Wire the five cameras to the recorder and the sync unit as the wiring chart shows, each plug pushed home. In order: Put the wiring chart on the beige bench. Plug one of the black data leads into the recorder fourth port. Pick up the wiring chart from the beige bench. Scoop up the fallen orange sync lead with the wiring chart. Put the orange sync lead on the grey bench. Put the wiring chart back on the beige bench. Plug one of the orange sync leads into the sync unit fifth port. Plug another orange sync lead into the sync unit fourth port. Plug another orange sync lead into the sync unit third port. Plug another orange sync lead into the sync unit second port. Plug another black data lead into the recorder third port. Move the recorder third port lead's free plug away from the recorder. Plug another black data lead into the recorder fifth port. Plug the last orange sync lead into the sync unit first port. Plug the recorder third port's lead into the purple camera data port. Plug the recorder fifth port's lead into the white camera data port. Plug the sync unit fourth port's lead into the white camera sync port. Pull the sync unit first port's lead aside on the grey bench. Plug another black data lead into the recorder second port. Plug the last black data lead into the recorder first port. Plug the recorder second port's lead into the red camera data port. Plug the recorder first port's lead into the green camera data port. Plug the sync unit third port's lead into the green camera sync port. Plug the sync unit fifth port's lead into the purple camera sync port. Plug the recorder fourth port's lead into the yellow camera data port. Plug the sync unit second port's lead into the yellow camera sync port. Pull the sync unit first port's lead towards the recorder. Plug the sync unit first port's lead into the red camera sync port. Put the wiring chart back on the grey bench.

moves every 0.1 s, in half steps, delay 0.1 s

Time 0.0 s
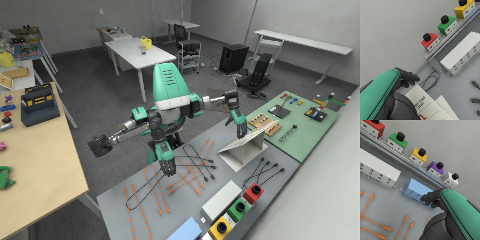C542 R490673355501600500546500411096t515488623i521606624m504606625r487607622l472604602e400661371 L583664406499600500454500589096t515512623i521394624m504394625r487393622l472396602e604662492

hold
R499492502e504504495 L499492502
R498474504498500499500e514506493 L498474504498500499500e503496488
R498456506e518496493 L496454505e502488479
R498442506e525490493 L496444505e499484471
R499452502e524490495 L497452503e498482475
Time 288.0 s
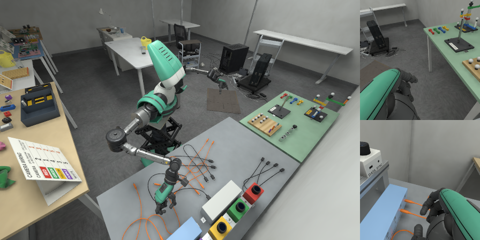C542 R493701308525589461416500446009t517530607i518565608m507543574r490540566l478540559e425654375 L613691563533587463425500433072t515512623i515394624m506457575r490460566l479461560e510662615

B522511499
B513506500
hold
hold
hold
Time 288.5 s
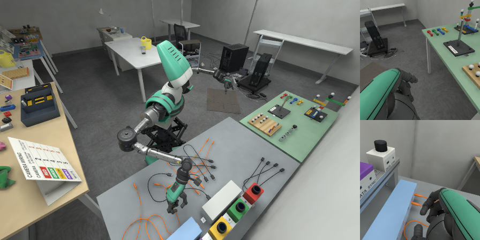C542 R504701309525589461416500446009t517530607i518565608m507543574r490540566l478540559e435654376 L624691564533587463425500433072t515512623i515394624m506457575r490460566l479461560e521662616

hold
hold
hold
R499498498498498501500
R500496494496496502500
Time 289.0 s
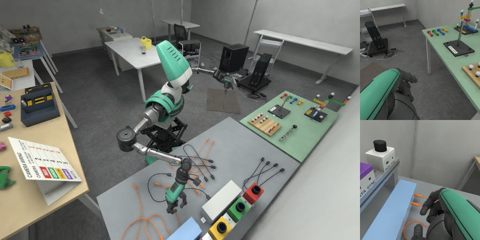C542 R503701309525589461416500446009t517530607i518565608m507543574r490540566l478540559e435654376 L624691563533587463425500433072t515512623i515394624m506457575r490460566l479461560e521662616

R502494488493492503500
R506492482489488505500
R508490477483482507500
R511486474480478509500e493484505
R514480472475472513500
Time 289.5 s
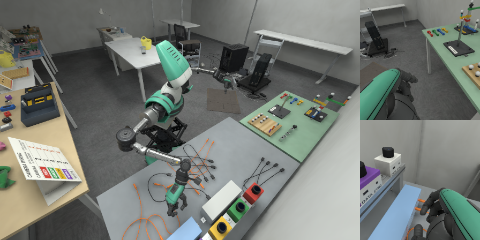C542 R504699305525586456420493440009t517530607i518565608m507543574r490540566l478540559e435654376 L624691563533587463425500433072t515512623i515394624m506457575r490460566l479461560e521662616

R520476474472466516500
R528470475469460520500e492484506
R536470478466454523500e494474507
R546468485465448530500e496470506
R556472498463442535500e498474505
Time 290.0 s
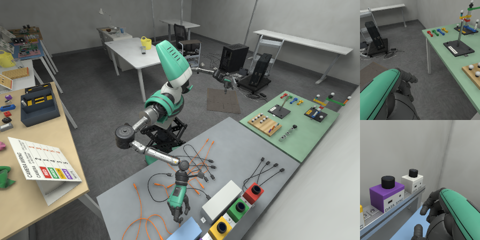C542 R510692298528578444445466424009t517530607i518565608m507543574r490540566l478540559e433649377 L624691563533587463425500433072t515512623i515394624m506457575r490460566l479461560e521662616

R569472510461436541500e500470504
R581486527462428549500e506464504
R593498545464418554500e512462503
R601514564467412562500e514462503
R598532578471408564500e520466500
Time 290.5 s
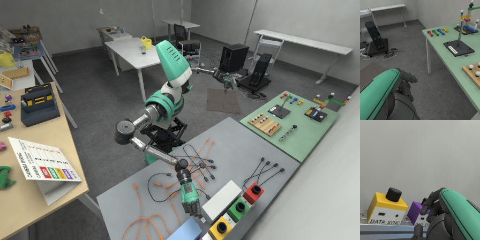C542 R528688302534571438511432427009t517530607i518565608m507543574r490540566l478540559e434641378 L624691563533587463425500433072t515512623i515394624m506457575r490460566l479461560e521662616

R584550591474408567500e523468499
R565568598475408569500e525472498
R545578602478406570500e529474496
R524586603482408571500
R501582595485412567500
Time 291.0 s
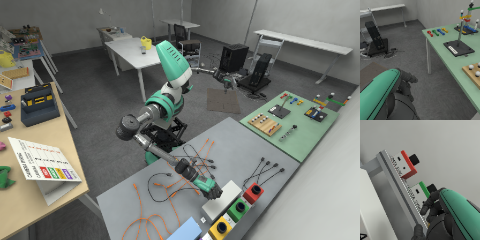C542 R548701325534579449586452484009t517530607i518565608m507543574r490540566l478540559e441633378 L624691563533587463425500433072t515512623i515394624m506457575r490460566l479461560e521662616

R482576586490416563500
R465566576493418561500
R451558569497420560500
R439548561498424557500
R429540552502426556500
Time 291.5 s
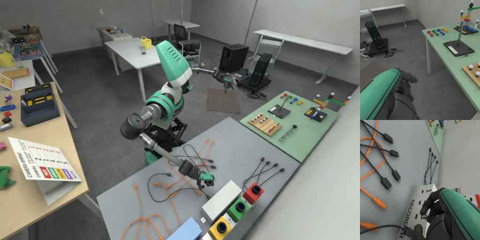C542 R542720346520589460585505553009t517530607i518565608m507543574r490540566l478540559e447631376 L624691563533587463425500433072t515512623i515394624m506457575r490460566l479461560e521662616

R422530542504428555500
R419520534507432553500
R418508526509436553500
R416498518510440550500e530498494
R420490512513444547500e526502494
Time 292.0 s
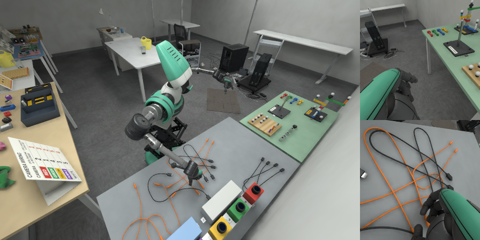C542 R522728357499595469531530590009t517530607i518565608m507543574r490540566l478540559e454630375 L624691563533587463425500433072t515512623i515394624m506457575r490460566l479461560e521662616

R427484507514450544500e524504494
R434480502514456544500e526506494
R441474499515462541500e524506494
R449470498514466538500e520504496
R455470495514470533500e518504497
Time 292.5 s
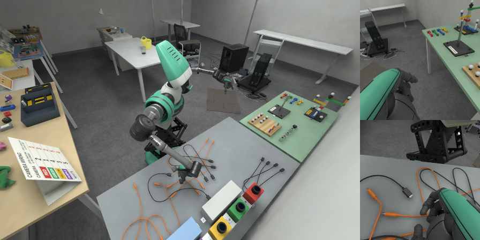C542 R504724358476593474480522596009t517530607i518565608m507543574r490540566l478540559e459630374 L624691563533587463425500433072t515512623i515394624m506457575r490460566l479461560e521662616

R464472496512474529500e516502497
R470474495511480526500e514502498
R476478495509484520500e513500499
R483482496507488517500e508502499
R488486498505492511500
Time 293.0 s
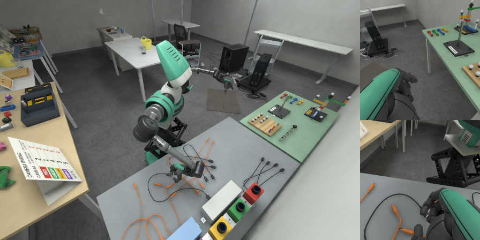C542 R494717357460588476457505590009t517530607i518565608m507543574r490540566l478540559e463631373 L624691563533587463425500433072t515512623i515394624m506457575r490460566l479461560e521662616

R493494499503496507500
R496496500
hold
hold
R500500500
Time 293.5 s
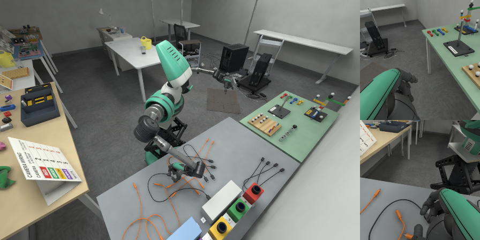C542 R492715357456587477453500588009t517530607i518565608m507543574r490540566l478540559e464631373 L624691563533587463425500433072t515512623i515394624m506457575r490460566l479461560e521662616

hold
R502516499t500498500i500502500
R502546499
R499574498i500501500
R499586498
R499582498
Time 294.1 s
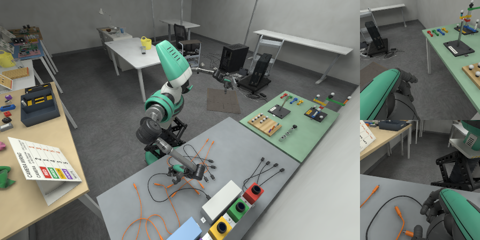C542 R492723357455586477453500588011t517528607i518566608m507543574r490540566l478540559e467635372 L624691564533587463425500433072t515512623i515394624m506457575r490460566l479461560e521662616

R500568500
R500546500
hold
R500504500
hold
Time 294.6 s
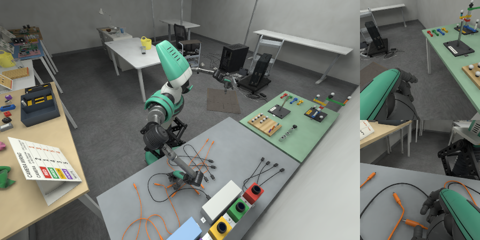C542 R492738357455586477453500588011t517528607i518566608m507543574r490540566l478540559e474641370 L624691563533587463425500433072t515512623i515394624m506457575r490460566l479461560e521662616

hold
R500500500
R497504499500498500500
R495506498
R492508497500496500500
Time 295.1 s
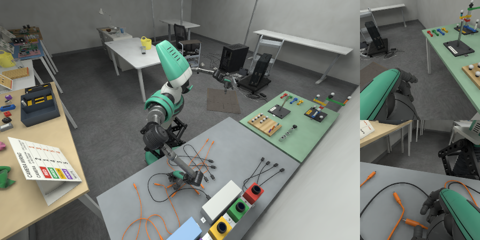C542 R492738356456587476453500588011t517528607i518566608m507543574r490540566l478540559e474641370 L624691563533587463425500433072t515512623i515394624m506457575r490460566l479461560e521662616

R492508497
R492510497500496500500
R492510497
R492510497500496500500
R495510498
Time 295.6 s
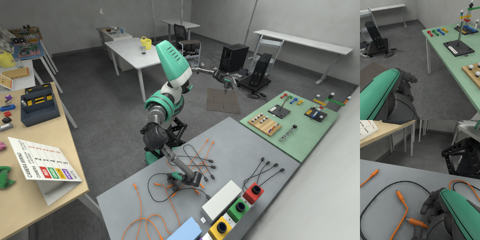C542 R490741356457587475450500587011t517528607i518566608m507543574r490540566l478540559e474642370 L624691563533587463425500433072t515512623i515394624m506457575r490460566l479461560e521662616

R496510500
R497510499
R497510499
R500512500
R500512500
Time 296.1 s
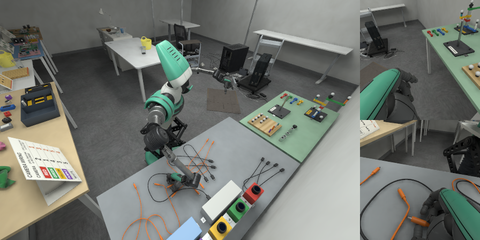C542 R489743355457587475449500586011t517528607i518566608m507543574r490540566l478540559e475643370 L624691563533587463425500433072t515512623i515394624m506457575r490460566l479461560e521662616

R500512500
R500510500
R500500500
hold
Rt499499500
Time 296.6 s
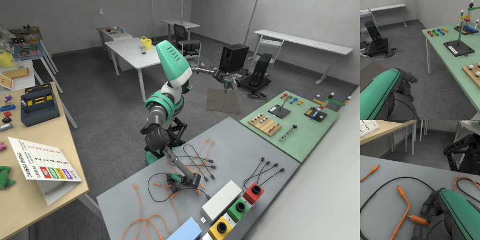C542 R489745355457587475449500586011t518528606i518566607m507543574r490540566l478540559e476644370 L624691564533587463425500433072t515512623i515394624m506457575r490460566l479461560e521662616

hold
hold
hold
hold
Rt500505500i500495500
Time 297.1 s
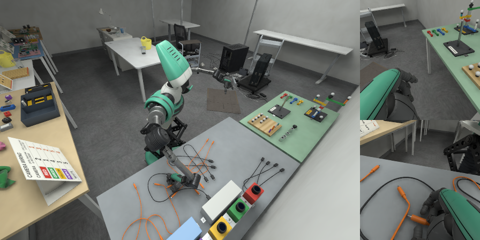C542 R489745355457587475449500586012t517528606i518566608m507543574r490540566l478540559e476644370 L624691563533587463425500433072t515512623i515394624m506457575r490460566l479461560e521662616

hold
hold
Ri501495500
Rt500501500i501495500
Rt500502500i501495500
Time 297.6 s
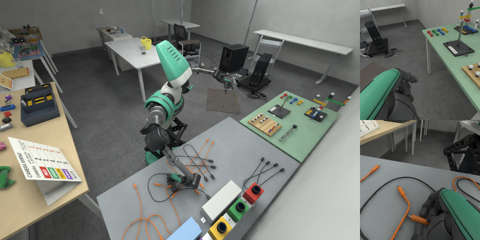C542 R489745355457587475449500586004t517533606i518560608m507543574r490540566l478540559e476644370 L624691563533587463425500433072t515512623i515394624m506457575r490460566l479461560e521662616

Rt500503500i500495500
Rt500504500i500495500
Rt500500499i500499499
R500502500t501503498i501497497m500500498r500501498l501500499
Rt501506497i501495496m500500497r500500497l501500497
